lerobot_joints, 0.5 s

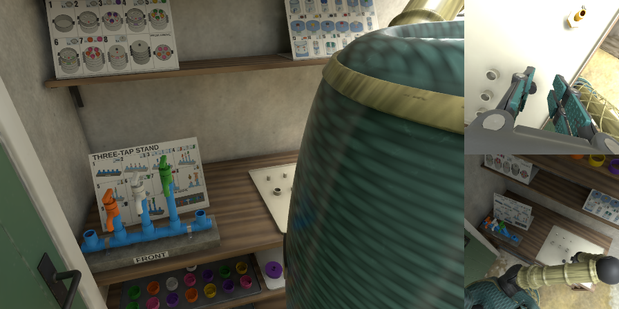R joints 39 144 59 129 -80 -18 -67, -89 -670 150, 0 0 -100, -52 85 0, 34. Torso joints 788. Base. Camera 225 255 722, 16 -86 -48, -99 -16 -4
{"j1.pos": 38.8, "j2.pos": 143.9, "j3.pos": 59.3, "j4.pos": 128.6, "j5.pos": -80.4, "j6.pos": -17.8, "j7.pos": -66.9, "grip.pos": 30, "t1.pos": 788.2, "forward.pos": 0.0, "left.pos": 0.0, "turn_left.pos": 0.0}

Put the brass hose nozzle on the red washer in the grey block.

{"j1.pos": 46.1, "j2.pos": 144.7, "j3.pos": 47.2, "j4.pos": 118.0, "j5.pos": -62.8, "j6.pos": -16.8, "j7.pos": -105.7, "grip.pos": 30, "t1.pos": 789.0, "forward.pos": 0.1, "left.pos": 0.0, "turn_left.pos": 0.0}
